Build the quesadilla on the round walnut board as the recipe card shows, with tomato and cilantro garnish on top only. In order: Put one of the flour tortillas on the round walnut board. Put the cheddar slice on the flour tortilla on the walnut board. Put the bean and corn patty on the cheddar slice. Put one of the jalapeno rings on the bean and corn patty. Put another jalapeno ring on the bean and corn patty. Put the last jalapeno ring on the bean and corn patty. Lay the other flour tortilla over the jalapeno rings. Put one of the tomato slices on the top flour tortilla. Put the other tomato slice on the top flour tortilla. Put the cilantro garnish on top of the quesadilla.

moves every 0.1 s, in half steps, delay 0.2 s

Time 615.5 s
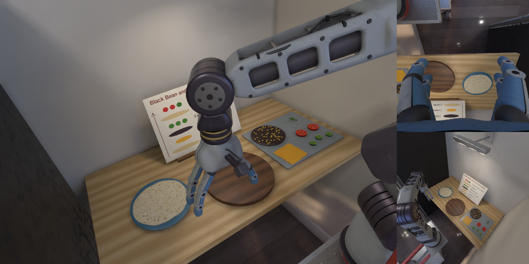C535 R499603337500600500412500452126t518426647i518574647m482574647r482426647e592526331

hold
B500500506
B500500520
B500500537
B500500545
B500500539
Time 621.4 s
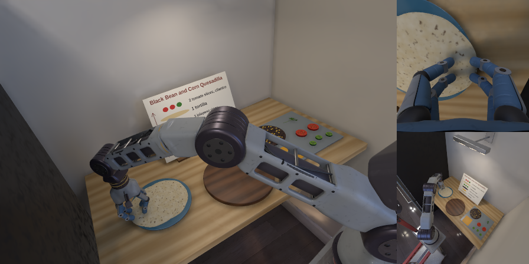C535 R419668379504600502412504453028t518477647i518521646m482521646r482477647e503578351

Rt500502500i500501501m500502501r500502500
R503506499t500506500i500496501m500496501r500505500
R504508500i500496500m500496500
R508508502t500506500i500495500m500495500r500505500
R507508504t500504500i500495500m500495500r500505500
R507508504t500504498i500494498m500494498r500505498
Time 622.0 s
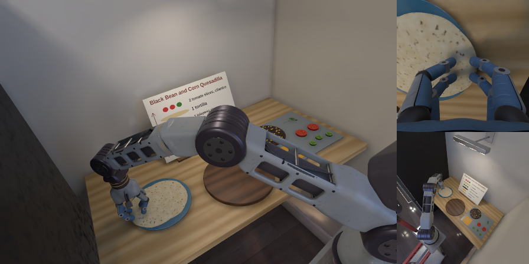C535 R419668379503600502412504453022t518481647i518520647m482519647r482480647e503577351

R507508504t500507497i500489496m500490496r500510496
R509508505t500509496i500487495m500487495r500513495
R507506504
R507504504499500502500
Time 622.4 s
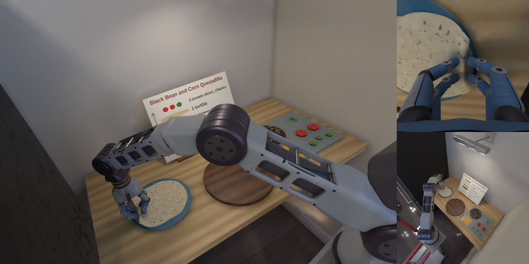C535 R421669380504600502412505453010t518487645i518513645m482513645r482486645e503577352

R507502504t500504499r500506498
Rt500503500i500495499m500495499r500505499
Ri500496499m500496499r500504499
Rt500502500i500497499m500497499r500503499
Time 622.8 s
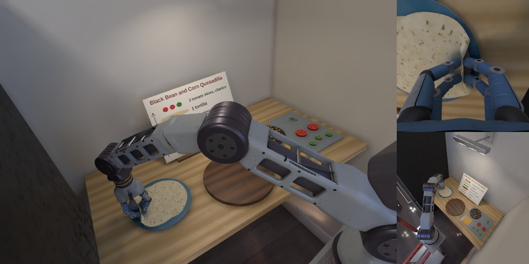C535 R422669380503600502412504453002t518491644i518508643m482508644r482491644e504575352

R502504501t500500501i500498500m500498500r500501500
Rt500501500r500502500
Rt500504499i500492498m500493498r500507498
Rt500505498i500490497m500491497r500508497
R502498501
R503490502r500509496
R507474504t500506498
R510458506i500491496m500491496
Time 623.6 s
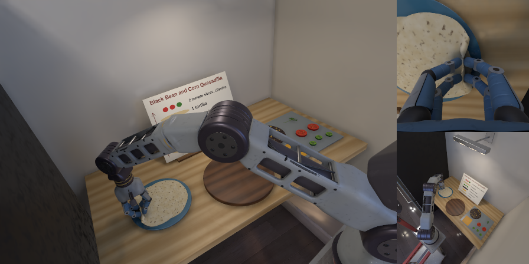C535 R422668380504600502412504453002t518491645i518509645m482508645r482491645e505575352

R517442510
R524428514499500502500i500490496
R535414520t500507497
R542408524499498502500
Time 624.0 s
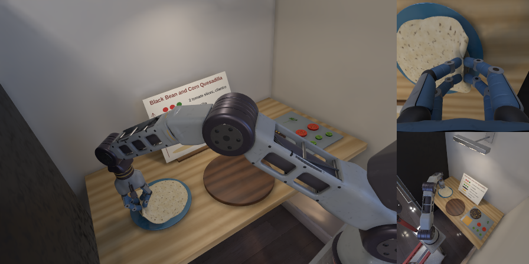C535 R425659382503600502412504453001t518491645i518509645m482508645r482491645e508571352

R549404528499500502500
R552406530497500501500
R549414528499500502500
R542430524499500502500
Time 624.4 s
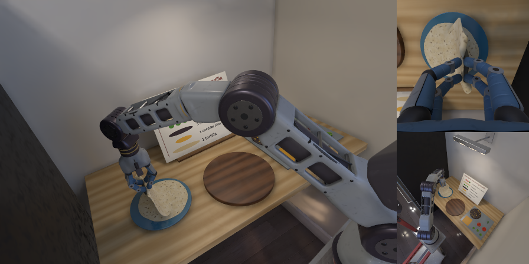C535 R435638387501600501412501453001t518491645i518509645m482508645r482491645e520557353

R530446515
R521464512
R510480506
hold
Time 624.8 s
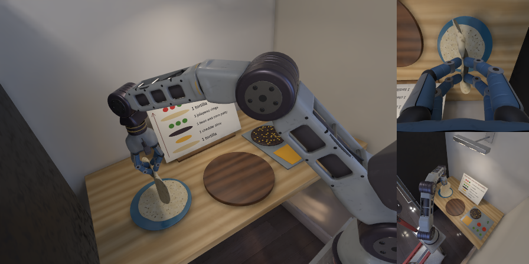C535 R442627391500600500412500453001t518491645i518509645m482508645r482491645e527551353

hold
hold
hold
hold
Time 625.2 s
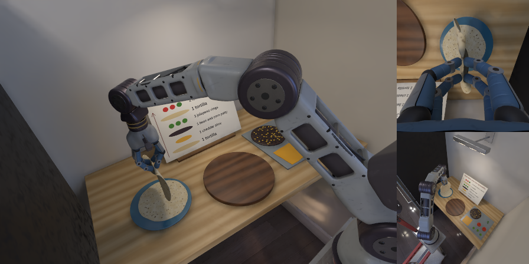C535 R443626392500600500412501453001t518491645i518509645m482508645r482491645e528551353

R500500500499500502500
hold
hold
hold
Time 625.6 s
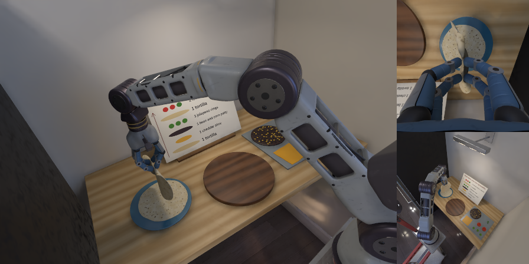C535 R443626391500600500412500453001t518491645i518509645m482508645r482491645e528551353

Rm500490496
hold
hold
hold
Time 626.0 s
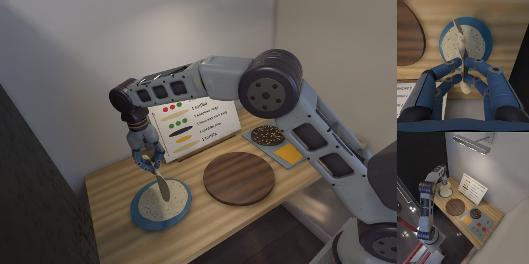C535 R443626391500600500412500453001t518491645i518509645m482508645r482491645e528551353

hold
hold
hold
hold
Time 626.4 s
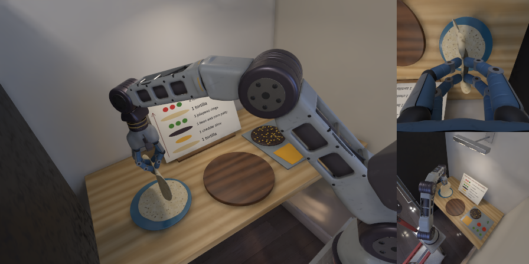C535 R443626391500600500412500453001t518491645i518509645m482508645r482491645e528551353

hold
hold
hold
hold
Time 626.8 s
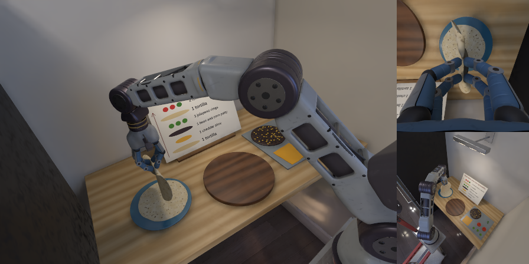C535 R443626391500600500412500453001t518491645i518509645m482508645r482491645e528551353

hold
hold
hold
hold
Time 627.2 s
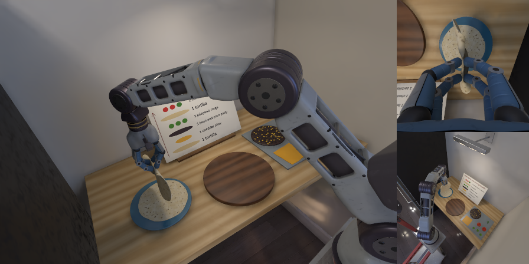C535 R443626391500600500412500453001t518491645i518509645m482508645r482491645e528551353

hold
hold
hold
hold
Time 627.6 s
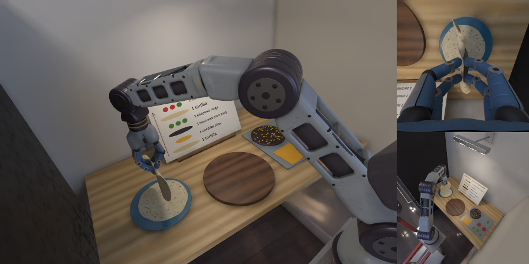C535 R443626391500600500412500453001t518491645i518509645m482508645r482491645e528551353

hold
hold
hold
hold
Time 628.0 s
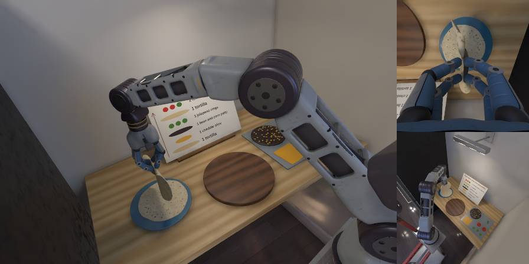C535 R443626391500600500412500453001t518491645i518509645m482508645r482491645e528551353

hold
hold
hold
hold
hold
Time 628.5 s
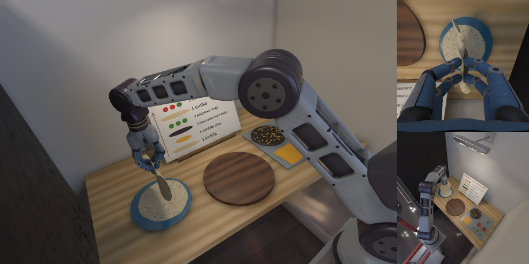C535 R443626391500600500412500453001t518491645i518509645m482508645r482491645e528551353

hold
hold
hold
hold
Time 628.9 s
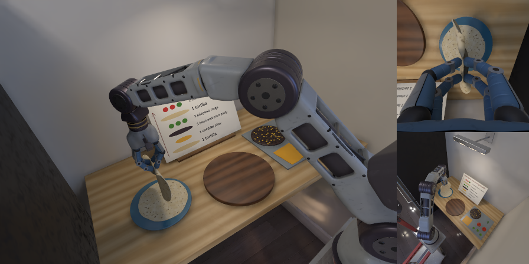C535 R443626391500600500412500453001t518491645i518509645m482508645r482491645e528551353

hold
hold
hold
hold
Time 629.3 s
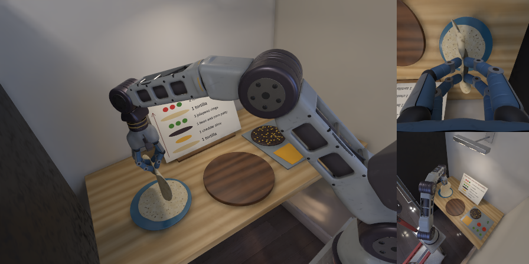C535 R443626391500600500412500453001t518491645i518509645m482508645r482491645e528551353

hold
hold
R514500499500504500500
R532500497500508500500
R555500497500514500500
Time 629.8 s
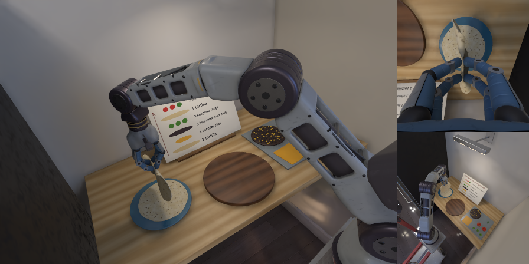C535 R443626391500600500412500453001t518491645i518509645m482508645r482491645e528550353

R568502498500518500500
R590502496500524500500
R602502494500528500500
R611502495501530498500
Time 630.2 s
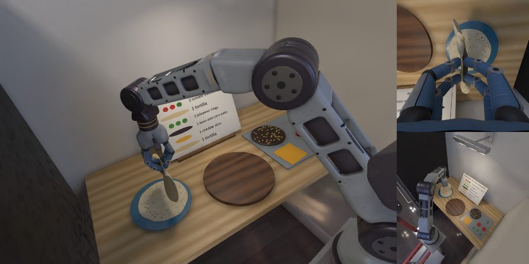C535 R454626391499600500407499463001t518491645i518509645m482508645r482491645e539542350

R611502495499530497500
R611504495498532499500
R611502495500532500500
R612502493501530498500
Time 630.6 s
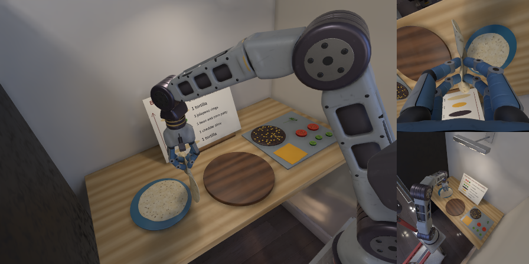C535 R477627390500600500401500483001t518491645i518509645m482508645r482491645e556533345

R612502493499530497500
R611504495498530499500
R611504495500530500500
R611502495501530498500
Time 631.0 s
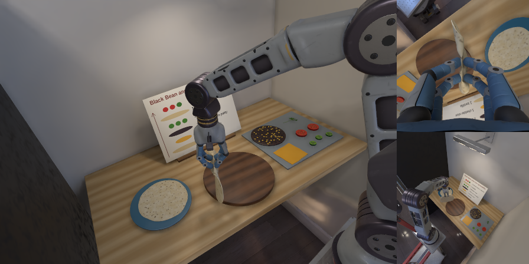C535 R497628388500600500400500502001t518491645i518509645m482508645r482491645e569529340

R611502495499530497500
R611502495499530497500
R611504495501532498500
R611504495501532498500
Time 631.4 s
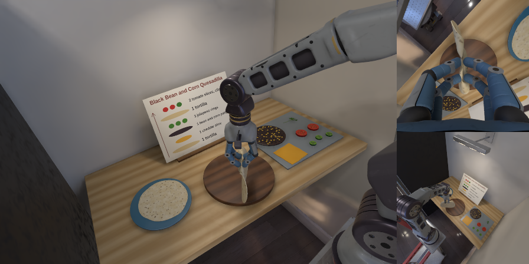C535 R520629387500600500403500523001t518491645i518509645m482508645r482491645e584526331

R608504497500530500500
R588506500500526500500
R563510506501522498500
R532516516499516497500
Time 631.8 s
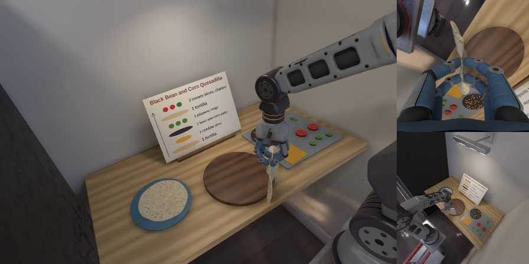C535 R545630386499600500411499546001t518491645i518509645m482508645r482491645e596526317

R505518524499512497500
R471520534
R447518539
R437516542
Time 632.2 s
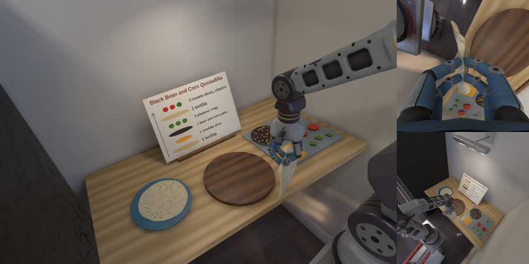C535 R550633389500600500417500556001t518491645i518509645m482508645r482491645e593526321

R437510542
R437508542
R438510540
R439516538
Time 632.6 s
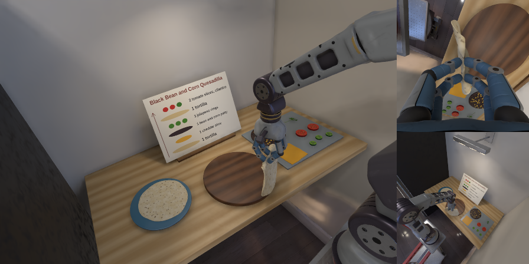C535 R538636398501600500417501555001t518491645i518509645m482508645r482491645e584526334

R441526538
R445536535
R450544534
R451552532
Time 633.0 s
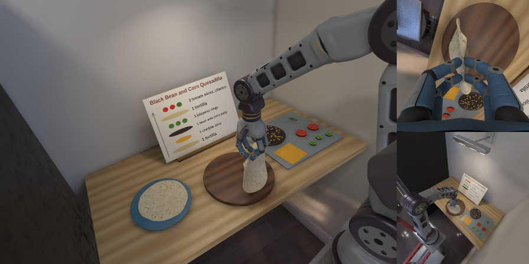C535 R525640406501600500417501556001t518491645i518509645m482508645r482491645e574529345

R452558530
R452560530
R455558530
R462552526
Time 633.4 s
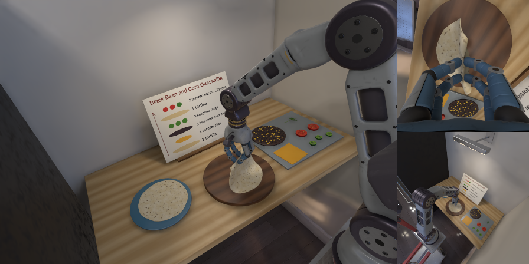C535 R517649412501600500417501555001t518491645i518509645m482508645r482491645e566532353

R467544520
R475534516
R481524512
R492512507
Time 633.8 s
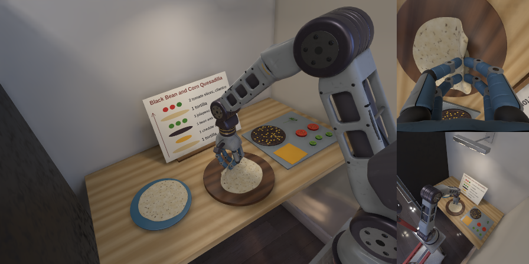C535 R508660417501600500417501555001t518491645i518509645m482508645r482491645e557538362

hold
hold
Rm500491496r500509497
Rt500500499i500497498m500497498r500503498
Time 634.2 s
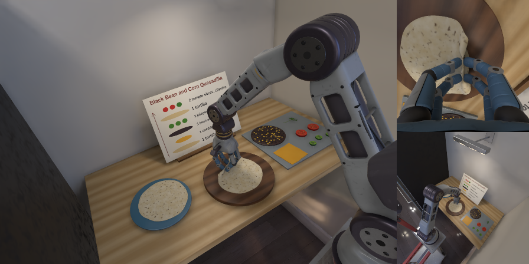C535 R506663419500600500417500555001t518491645i518509645m482508645r482491645e554540365

Rt500489501i500510501m500510501r500491501
Rt500482502i500518502m500519502r500482502
Rt500483501i500519502m500520502r500481502
Rm500513501r500488501
Rm500505500
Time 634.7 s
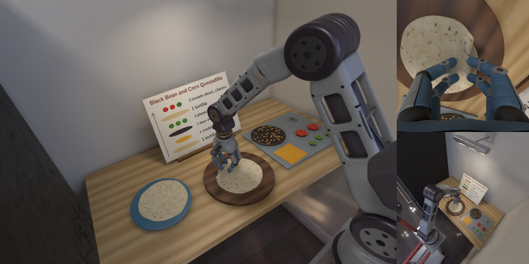C535 R506663419500600500417500555025t518478647i518519646m482520646r482480646e554540365

Rt500499500
hold
R500498500
hold
hold
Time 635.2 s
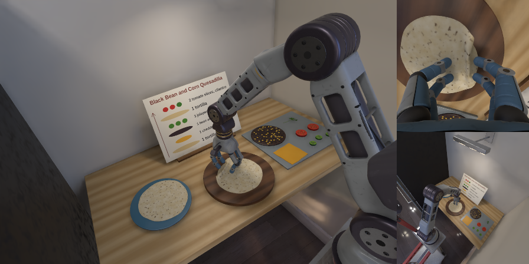C535 R506663419500600500417500555041t518472646i518528647m482528647r482472647e554540365

R500496500
R502472501
R508450502
R533444510500504500500
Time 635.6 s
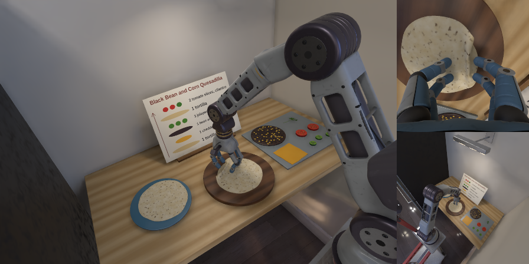C535 R506662419500600500417500555041t518472646i518528647m482528647r482472647e554540365

R562456517500506500500
R588476523500510500500
R598492526500514500500
R604500528500516500500
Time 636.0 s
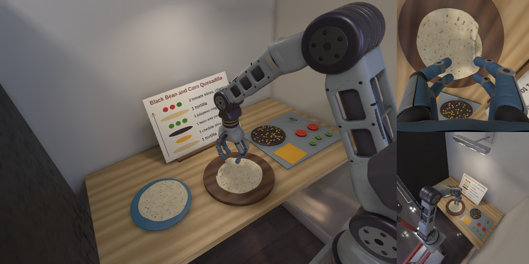C535 R515652421500600500418500558041t518472646i518528647m482528647r482472646e561536361

R606500529500516500500
R606500529501516498500
R606502529499518497500
R604500528501518498500
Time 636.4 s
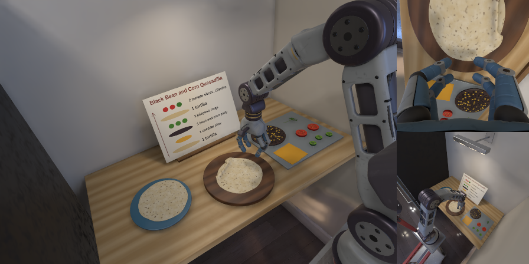C535 R539652427499600500426499568041t518472646i518528647m482528647r482472646e573533360

R604502528500516500500
R604500528500516500500
R603502529499516497500
R592500525501516498500
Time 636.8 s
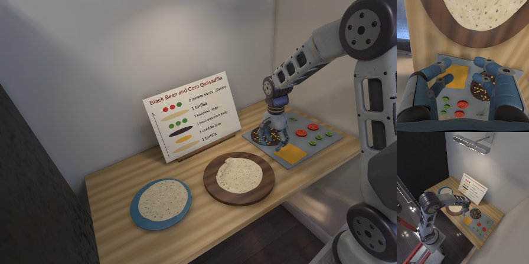C535 R557652432499600500434499575041t518472646i518528647m482528647r482472646e579532360

R578500522501512498500
R558500515501510498500
R538502510
R518500506
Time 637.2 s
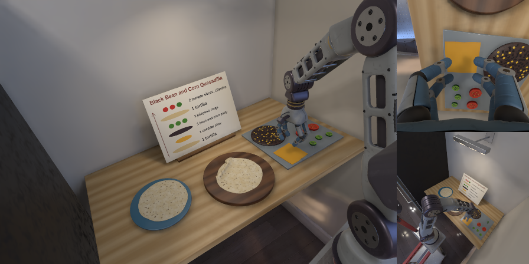C535 R575652437500600500442500581041t518472646i518528647m482528647r482472646e585533362

R506500501500502500500
R500500500
R500500500
R498506499
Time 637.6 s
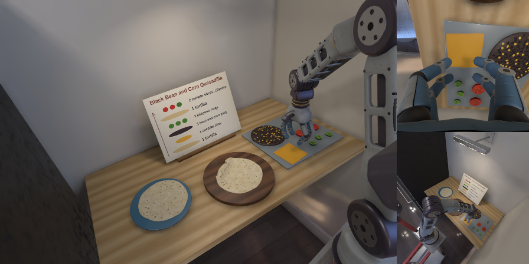C535 R579652438500600500444500583041t518472646i518528647m482528647r482472646e586533363

R495534488500502500500
R491566476500506500500
R491578476500508500500
R495572485500506500500
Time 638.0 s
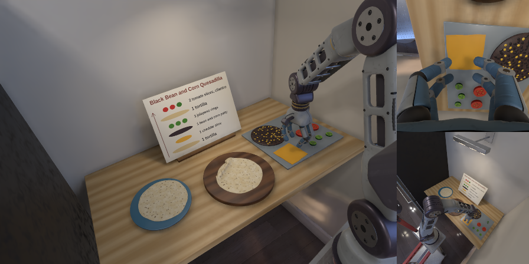C535 R578656436500600500444500583041t518472646i518528647m482528647r482472646e586533364

R499554495500504500500
R499534497
R498514499
hold
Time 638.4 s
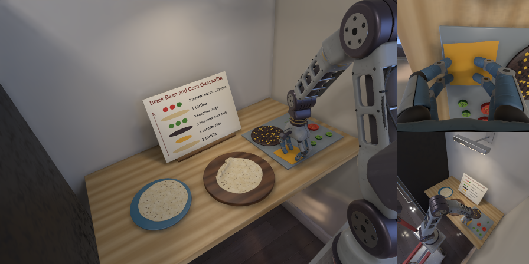C535 R577669434500600500448499585040t518472646i518528646m482527646r482472646e585536371

hold
R499508502t500503500i500497500m500497500r500503500
R498506503t500506500i500494500m500494500r500506500
R497506505t500510500i500490500m500491500r500510500
R495506504t500512500i500489500m500489500r500511500
R494506506t500501500i500492500m500493500r500508500
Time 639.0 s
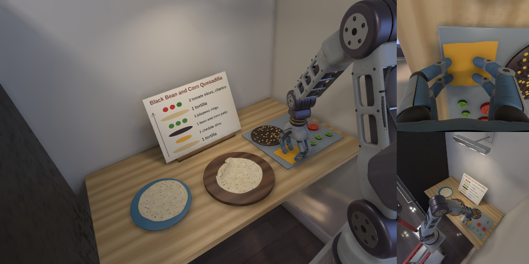C535 R577669434500600500448500585036t518474647i518526646m482525646r482473646e584537372

R497506505t500504499i500494499m500494499r500505499
R496506507t500509497i500490497m500490497r500510497
R496506507t500512496i500488495m500487495r500513495
R496504507t500509497m500489496r500511496
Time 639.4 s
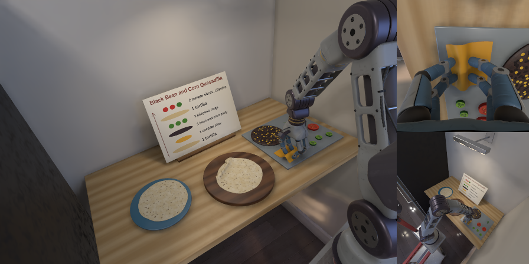C535 R576669435500600500448500585023t518479647i518518646m482517646r482481646e584537372

R497502505t500506499i500493498m500493498r500507498
R497500505i500495499m500495499
R496500507m500494499r500505499
R495502509t500505499i500494498m500493498r500507498
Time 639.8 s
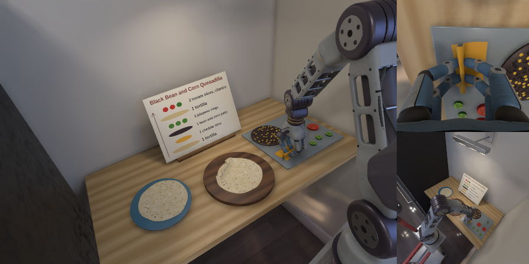C535 R575670436500600500448500585004t518489644i518509643m482509643r482490643e584538374

R496502507
R497502505t500504499i500495498m500495498r500506498
Rt500502499i500496499m500497499r500504499
Rt500501500i500498500m500499500r500502500
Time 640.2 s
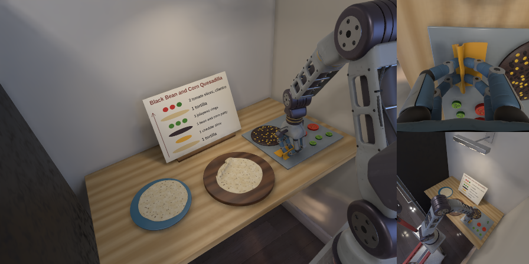C535 R575669438500600500448500585003t518490645i518509644m482508644r482490644e583538374

R500502500t500500501i500500501m500500501r500500501
Rt500501500i500499500m500499500r500501500
Rt500505499i500494498m500494498r500507498
Rt500507497i500491496m500491496r500509496
R500498500r500509496
R500490500i500491496m500491496
R498474499r500509497
R496460500
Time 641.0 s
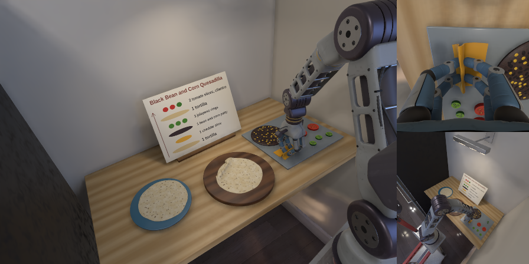C535 R574669438500600500448500585003t518490645i518509644m482508645r482490645e583538374

R488446497
R481438496
R475434495
R475442495
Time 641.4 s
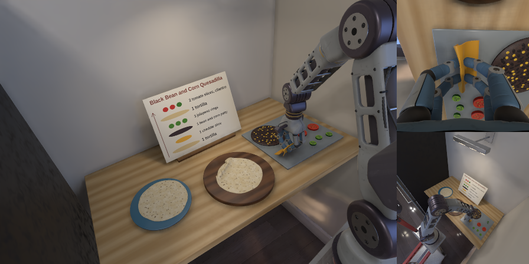C535 R573662438500600500448500585003t518490645i518509644m482508645r482491645e584536369

R477456496
R481468496
R488484497
hold
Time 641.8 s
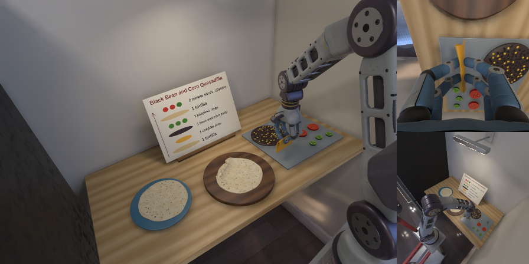C535 R569650437500600500448500585003t518490645i518509644m482509645r482491645e583532362

hold
hold
hold
hold
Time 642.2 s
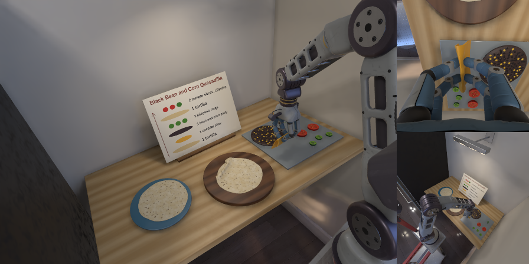C535 R567648436500600500448500585003t518490645i518509644m482509645r482491645e583532360

hold
hold
hold
hold
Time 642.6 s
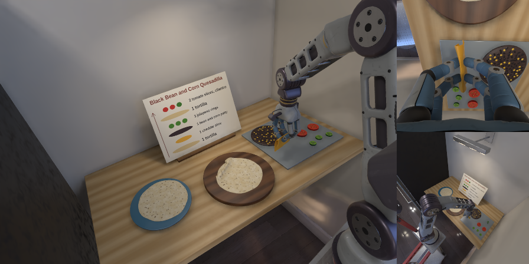C535 R567648436500600500448500585003t518490645i518509644m482509645r482491645e583532360

hold
hold
hold
hold
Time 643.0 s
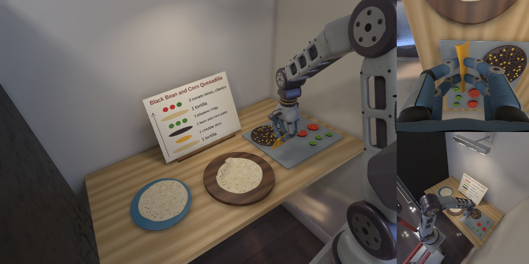C535 R567648436500600500448500585003t518490645i518509644m482509645r482491645e583532361

hold
hold
hold
hold
